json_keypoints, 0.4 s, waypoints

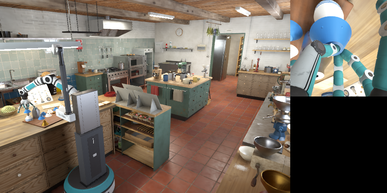R 708 308 157, 22 -6 -97, 94 -24 23, 5, tips 0 -10 146, 89 -29 145, 6 9 146, -7 8 146, -89 -29 145. Base. Camera -1758 1084 975, 59 -75 -30, -78 -62 0
{"arm": {"points": [680.8, 315.0, 273.8, 695.9, 311.3, 154.2, 719.5, 305.3, 160.0], "thumb": [0.0, -9.8, 145.7], "index": [89.4, -28.8, 144.7], "middle": [6.2, 8.7, 146.1], "ring": [-7.1, 8.5, 146.1], "little": [-89.0, -29.2, 144.9]}, "base": [0.0, 0.0, 0.000]}

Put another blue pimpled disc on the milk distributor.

{"arm": {"points": [680.2, 314.3, 270.2, 697.9, 310.1, 151.2, 716.7, 305.4, 155.8], "thumb": [0.0, -3.7, 142.4], "middle": [0.7, 3.7, 142.2], "ring": [-2.6, 2.9, 142.1], "little": [-88.7, -29.1, 145.1]}, "base": [-0.2, 0.0, 0.000]}
